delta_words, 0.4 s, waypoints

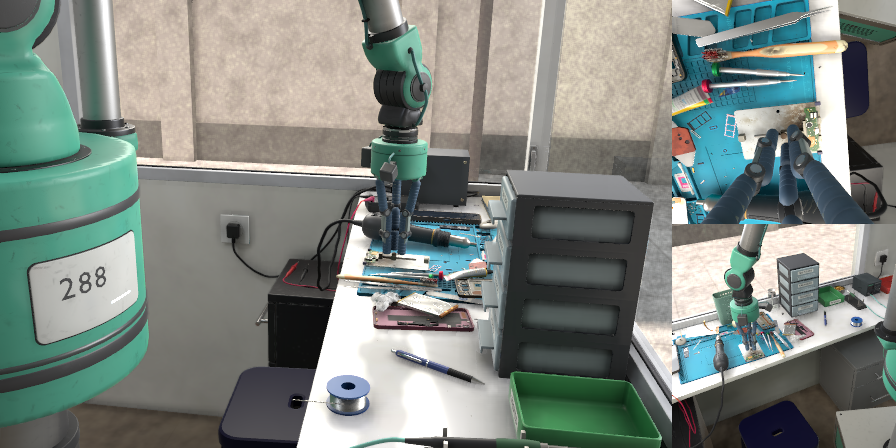R 117 395 1166, 0 100 0, -90 0 -44, 16. Camera 431, 1 29 96, 100 -2 0

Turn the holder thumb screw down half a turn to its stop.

R down 6 tipaway 0
